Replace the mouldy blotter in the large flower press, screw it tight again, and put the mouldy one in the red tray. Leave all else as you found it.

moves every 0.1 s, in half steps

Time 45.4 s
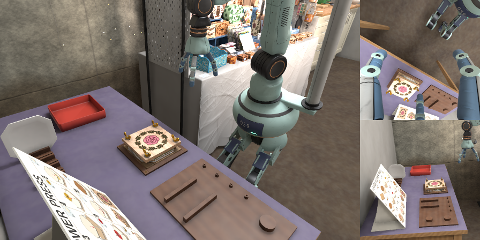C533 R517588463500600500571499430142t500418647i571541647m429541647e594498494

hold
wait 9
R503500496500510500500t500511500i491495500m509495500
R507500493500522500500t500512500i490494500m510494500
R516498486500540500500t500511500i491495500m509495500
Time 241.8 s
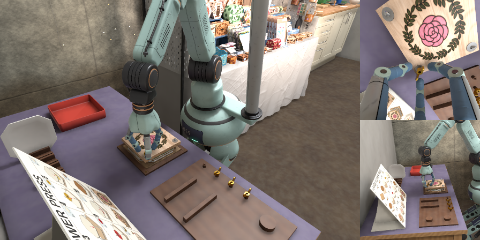C533 R475623390500600500596500473038t500473647i523513646m477514646e504507454

R502502500500490500500t500502499i498499499m502499499
R502506498500480500500t500505499i494496498m506496498
R502504498500484500500t500505500i496498500m504497500
hold
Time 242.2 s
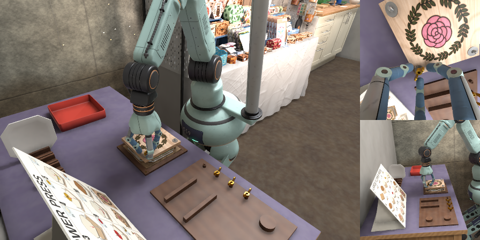C533 R475623390500600500598500482030t500477646i520511645m481511645e504507454

R500500500t500503501i498499501m502499501
Rt500504500i497498500m503498500
Rt500505500i496498500m504498500
Rt500505500i496498500m504498500
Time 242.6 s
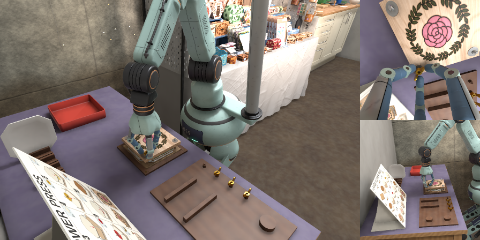C533 R475623390500600500598500482021t500482647i517510646m484509646e504507454

Rt500505500i496498500m504498500
Rt500505500i496498500m504498500
Rt500503500i496497500m504498500
Rt500500499i496497500m504498500
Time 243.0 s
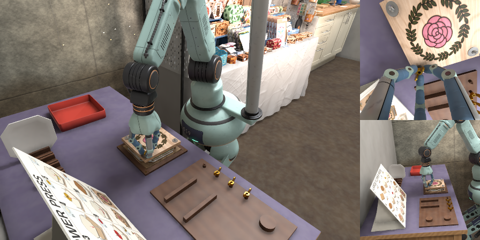C533 R475623390500600500598500482014t500485647i513508647m487508647e504507454

Rt500499499i496497500m502499500
Ri495497500m499500500
Rt500505498i497498498m503497498
Rt500509497i495497496m508495496
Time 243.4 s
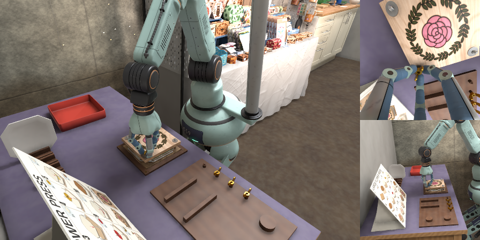C533 R475623390500600500598500482011t500485646i510506647m488507647e504507454

Rt500509497i495497496
Ri495496497m507494496
R500496500
R500492500
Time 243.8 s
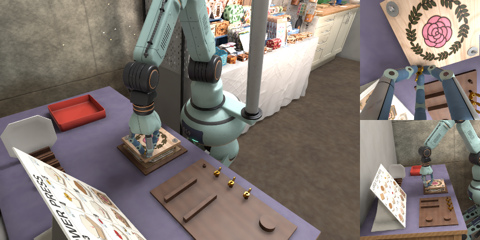C533 R475623390500600500598500482009t500486647i510506646m490507646e504507454

hold
hold
hold
R500490500
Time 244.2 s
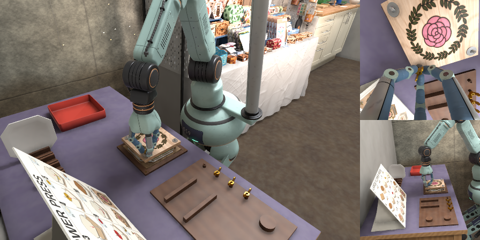C533 R475622390500600500598500482009t500486647i510506646m490507646e504507454

R502478500500502500500
R514474500500508500500m506492496
R531476498500516500500
R557484498500528500500
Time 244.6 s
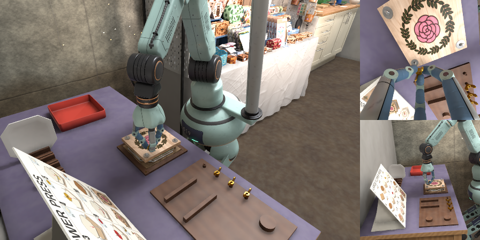C533 R478617390500600500597500476009t500486647i509506646m489507646e506505457

R579496496500540500500
R602500495500552500500
R614502493500558498500t500508496i495495496m508492494
R618508494498558498500t500509496i494495496m509491494
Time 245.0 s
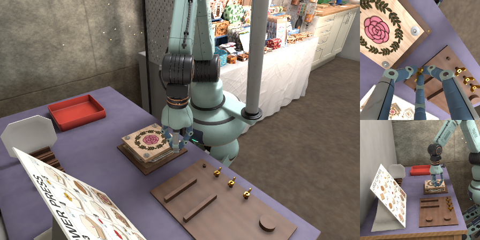C533 R502617389499600500579501439009t500486647i509506646m489506646e511503459

R612516495498550498500t500510496i493495496
R593526496500532498500
R571534495500514498500
R545530496i494495496
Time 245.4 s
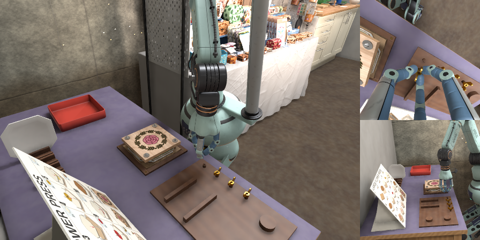C533 R520623388499600500566501425009t500486647i509505646m489506646e515504456

R526520499500502498500
R512510502
hold
Rt500507496i498498499m506492496
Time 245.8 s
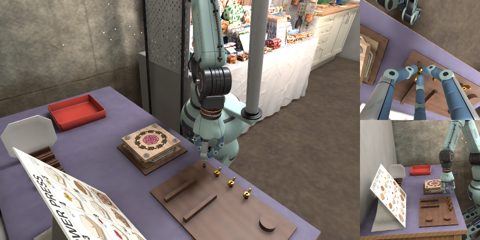C533 R523625388500600501565500424009t500486647i509505645m489506646e515505454

hold
hold
R500502498t500509496
R500508498
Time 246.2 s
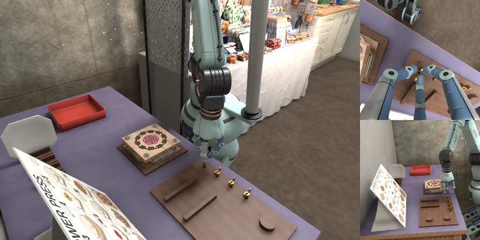C533 R523625388500600500565500424009t500485647i510506646m489506646e515505453

R500512498
R500512498
R500510500i497497498m507492495
R500510500
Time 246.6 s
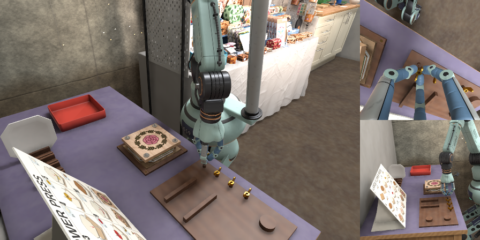C533 R523628388500600501565500424009t500486647i510506646m489506646e515505452

R500512500
R500512500m507491495
R500512500t499510496
R500510500i496496498
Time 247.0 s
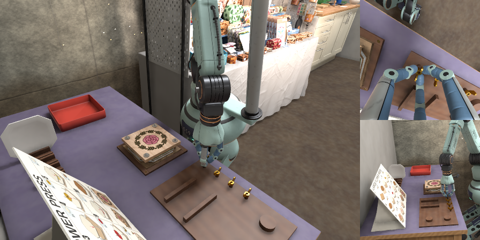C533 R523630388500600501565500424009t500486647i510506646m489506646e515506450

R500510500m508491494
R500510500
R500508500t499510495i496496497
R500508500t499510495
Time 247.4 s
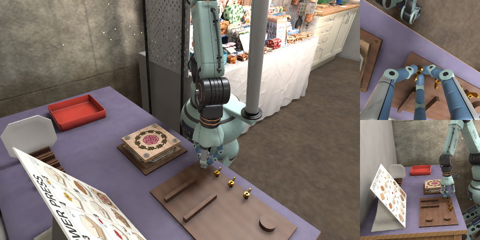C533 R523632388500600501565500424009t500486647i510505646m490506646e515507449

R500500500i495496497m508490494
hold
hold
hold
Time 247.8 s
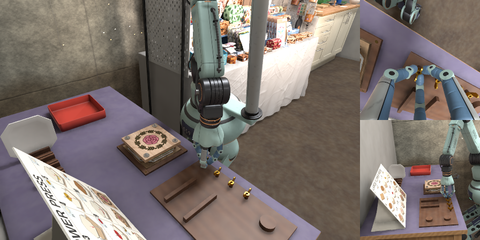C533 R523632388500600501565500424009t500485647i510505646m489506646e515507449

hold
hold
hold
R498500498t499511494i496496497
hold
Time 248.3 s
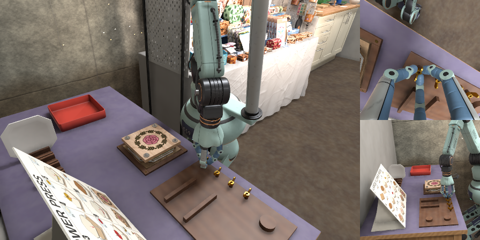C533 R522632387500600501565500424009t500485647i510505646m489506646e515507449

R500502498
R502502498
R504502501t499511495i497496498
hold
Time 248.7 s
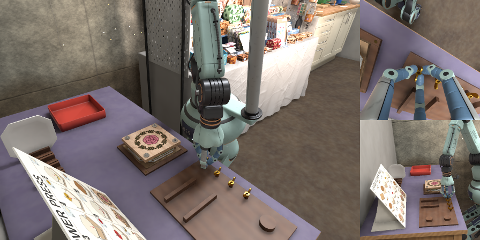C533 R523632388500600501565500424009t500485647i510505645m489506646e515507448

R502502502
hold
R500500502
R498500502
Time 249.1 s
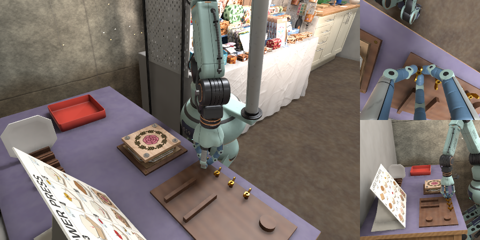C533 R523632388500600500565500424009t500485647i510505645m489506646e515507448

R496502501
R496502497
R499502496
hold
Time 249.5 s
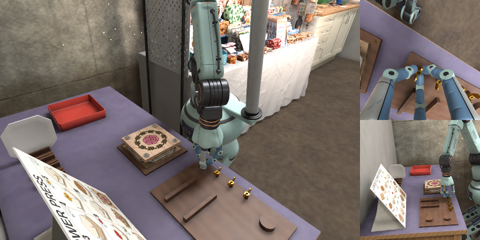C533 R522633387500600501565500424009t500485647i510505646m490506646e515507448

R502500500
R502502500
R502502500
hold
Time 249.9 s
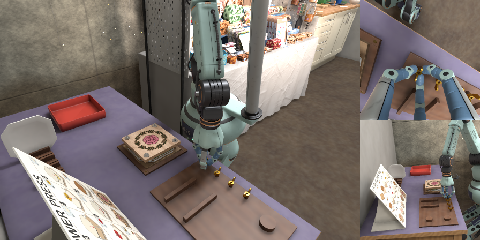C533 R523633388500600501565500424009t500485647i510505646m489506646e515507448

hold
R500500500498500500500
R500502500
R500504500
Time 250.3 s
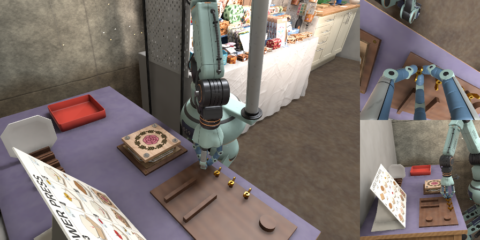C533 R523633388500600500565500424009t500485647i510505646m489506646e515507448

R500506500
R500500500
hold
hold
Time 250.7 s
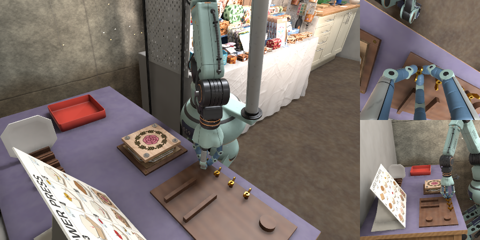C533 R523633387500600500565500424009t500485647i510505646m490506646e515507448

Ri497497499
hold
hold
Rt500507497i498498499m505494497
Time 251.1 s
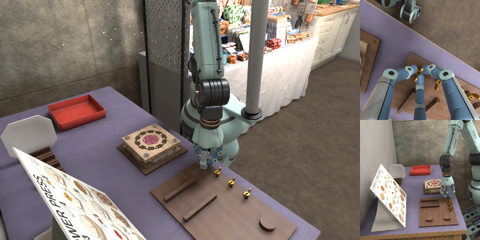C533 R523633387500600500565500424009t500485647i510505646m490506646e515507448

Rt500501500i500500499m501499500
Rt500498500i502501500m498501500
Rt500496500i504502500m497501500
Rt500492499i508504500m492504499
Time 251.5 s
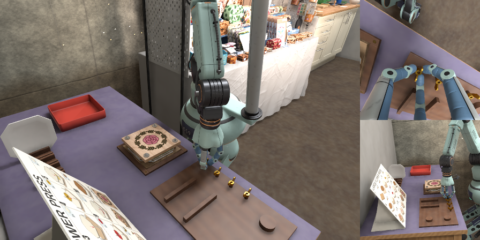C533 R523633387500600500565500424015t500482647i512507646m488507646e515507448

Rt500490499i509505500m489505500
Rt500494500m492505501
Rt500498500i504503501m496503501
R500498500t500499500i503503500m498502500
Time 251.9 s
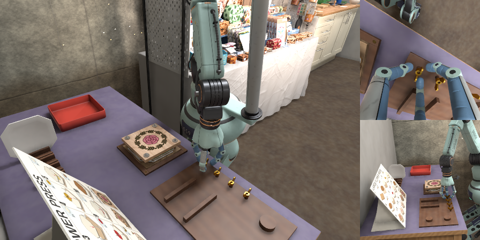C533 R523633388500600500565500424032t500475647i520511646m479512647e515507448

R500496500i502502500
R500492500i502501500
R500484500m499500500
R497472504
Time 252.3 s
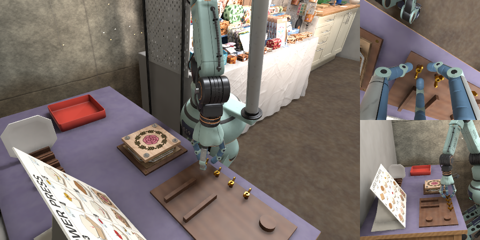C533 R523630388500600500565500424035t500474646i522513646m478513646e515506450

R489462509
R472456516
R450458530
R427460545
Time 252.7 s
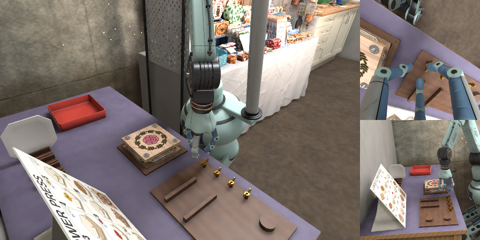C533 R515621392500600499565499424035t500474646i522513646m478513646e514503459

R410456557
R401454561
R396460565502500502500
R396472565t500490500i509506500m491505500
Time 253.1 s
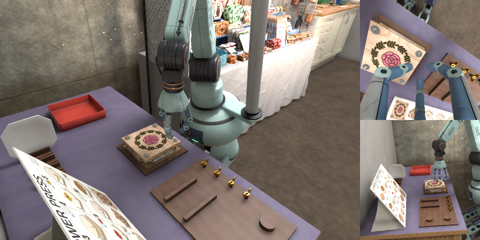C533 R493612406501600499565499424036t500474646i522513646m478513646e514499473

R394482565t500478500i520511500m481511500
R401490561t500468500i528517500m472517500
R412492553
R432496541
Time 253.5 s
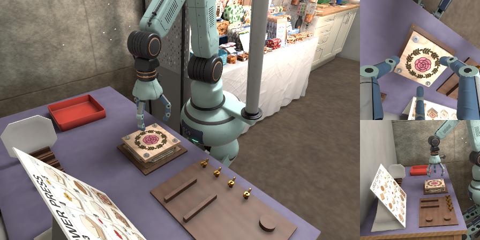C533 R473610418501600499565499424097t500442647i548528647m452528647e516498478

R454498526m494503500
R474498515
R489500507i501500500
hold
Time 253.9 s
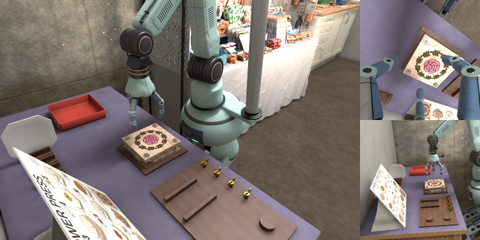C533 R468609421500600499565499424103t500440646i551530646m448530647e515498477

hold
hold
Rt500498500i502501500m499501500
Rt500487499i511506499m489506499
Rt500470494i527515494m474515494
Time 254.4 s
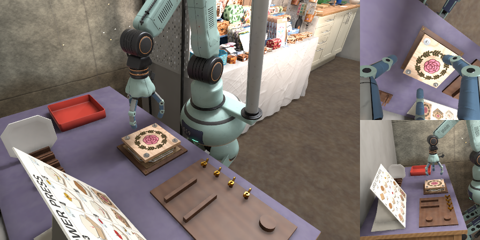C533 R469610421500600499565500424109t500437646i554531647m446531647e515498477

Rt500459485i537521486m463521485
Rt500464482i534520483m467519483
Rt500479487m479512486
Rt500489492
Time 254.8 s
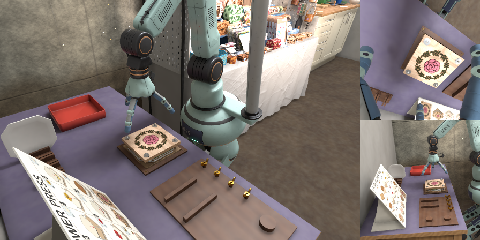C533 R468610421500600500565500424142t500398634i593554631m408553632e515498477

Rt500494494
hold
Rt500505503i495497503m505497503
R500506500502502500500t500505504i496497503m503498503
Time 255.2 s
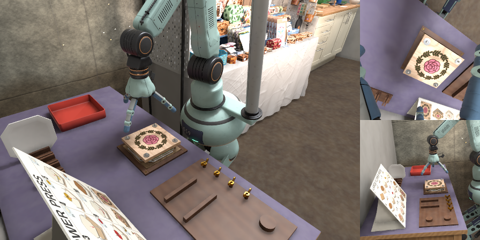C533 R468610421500600500565500424142t500392628i595555630m407554630e515498477

R498514500t500502502i496498503m504498504
R498520498t500504503i499499500m504498502
R500520498t500506505i497498502m504498502
R500520500i497498501
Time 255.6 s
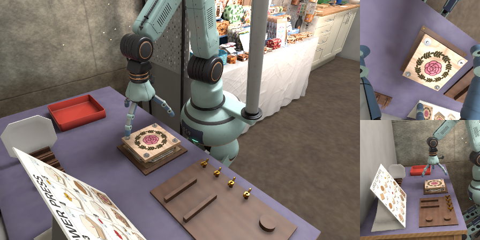C533 R468613421500600500565501424142t500398633i590552633m412551634e514499475

R500518500t500504504i496498502m503498502
R500512500i496498502
Rt500502501i498499502m503498502
Rt500501500i498499502m501499501
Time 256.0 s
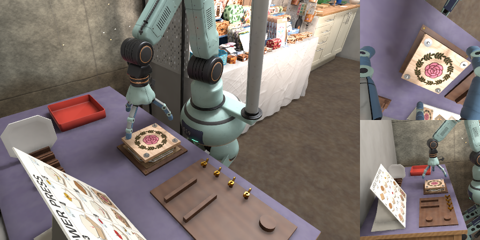C533 R468616421500600500565501424142t500402637i586550635m415549636e512499474

hold
hold
R500512500
R500528498
R498546498
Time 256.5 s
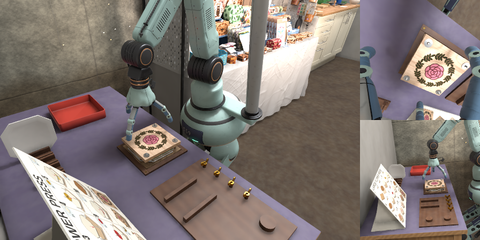C533 R468618421500600500565501424142t500403636i585549637m415549636e511500472

R498558498
R500550500
R500534500t500505504i494497505m505497504
R500514500t500501500i498499501m502499501
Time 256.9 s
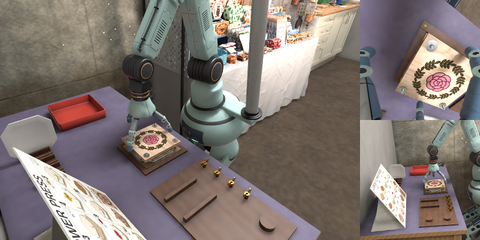C533 R468629420500600501565501424142t500403637i584549637m416548637e506502466

R502504498t500504502i493496504m506497504
Rt500506503i489493506m511494506
R503500496t500509504i485492507m515492507
R503500496t500508504m514493507
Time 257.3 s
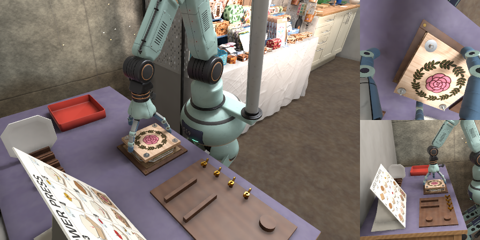C533 R469629420500600500565500424142t500410641i581545640m418545639e506502466

R503502496i486494506
R503502496
R503502496
hold
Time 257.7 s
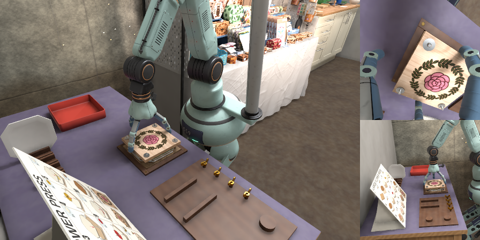C533 R469629419500600500565500424142t500415643i581542640m418542640e506502466

R502502498t500497499i490499504m510499504
R502496498t500499499i488498505m512498505
R500490498t500501500i487497506m513498506
R500492500i486497506
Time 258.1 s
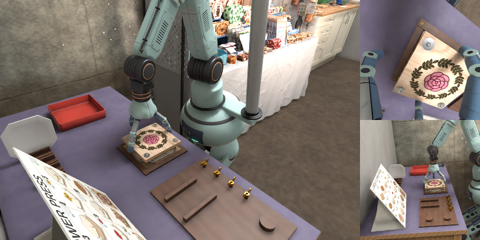C533 R469628419500600500565500424142t500414642i581541640m419542640e507502466

hold
R500498500m514497505
hold
hold
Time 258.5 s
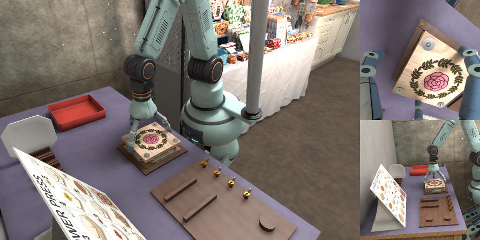C533 R469628419500600501565501424142t500416643i580541641m419542640e507502467

hold
R500498502498500498500
R500494502
R500488502
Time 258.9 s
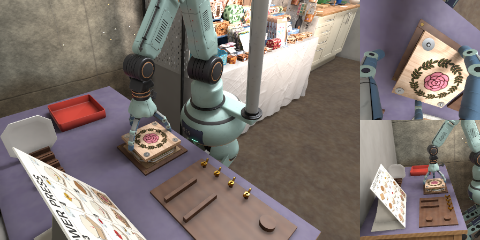C533 R469627419500600500565500424142t500416643i580541641m419541640e507502467

R500484500
R500482500
R500478500
R500476500
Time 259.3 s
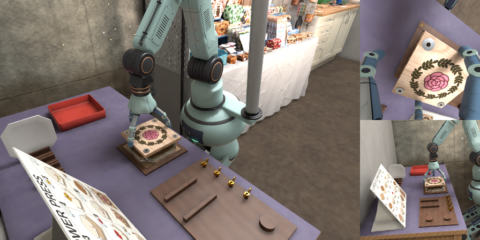C533 R469624419500600500565500424142t500416643i580541641m419541640e509501469

R500474500
R500476500
R500480500
R500488500
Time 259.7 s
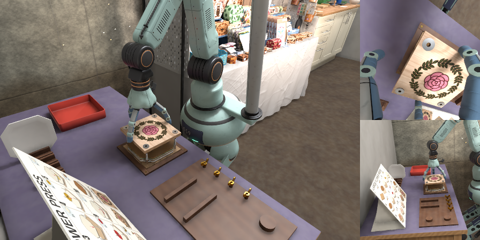C533 R469618419500600500565500424142t500416643i580541641m419541640e511500472

hold
hold
hold
hold
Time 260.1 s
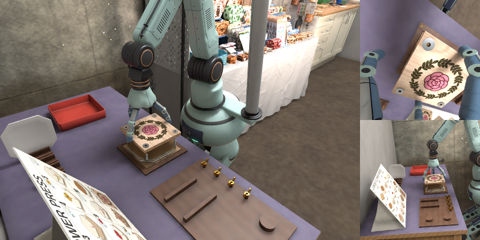C533 R469618419500600500565500424142t500416643i580541641m419541640e511500472

R502500498496500497500
R503500492495500495500
R511500479494500497500
R519502466
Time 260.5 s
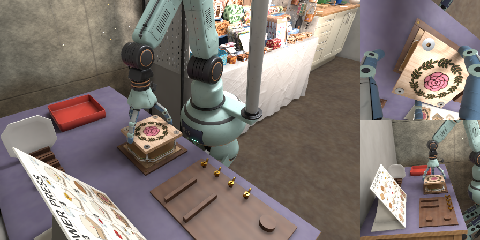C533 R471618416502600497565496424142t500416643i580541641m419541640e511500472

R531502448
R539504433
R548506416
R553506402498500498500
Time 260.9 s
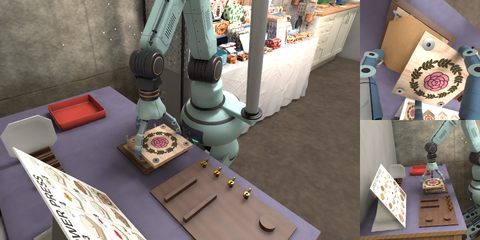C533 R480620400502600497565497424142t500416643i580541641m419541640e509502465

R558506395
R561506393
R558506397
R553506404
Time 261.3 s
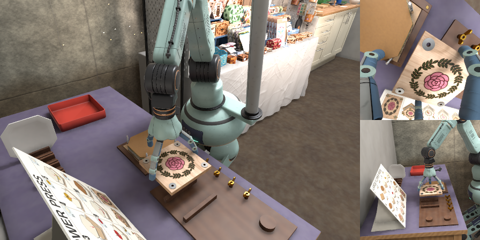C533 R493621378502600498565497424142t500416643i580541641m419541640e507507451

R545506421
R537506436
R524516457
R516530472
